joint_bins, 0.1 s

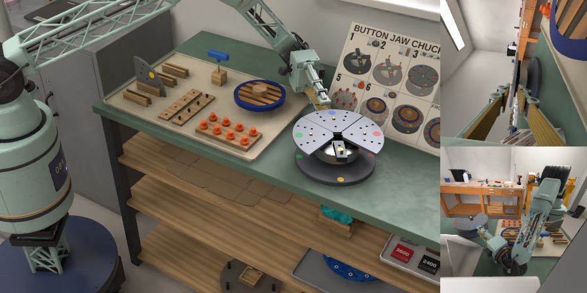R joints -25 70 71 -80 97 52, 971 76 91, 22 -97 -1, 0 1 -100, 24. Torso joints 57. Base. Camera 778 -1314 1025, -7 78 -62, 100 6 -4

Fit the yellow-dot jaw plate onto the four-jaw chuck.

127 127 128 129 129 127 34 128 128 128 128
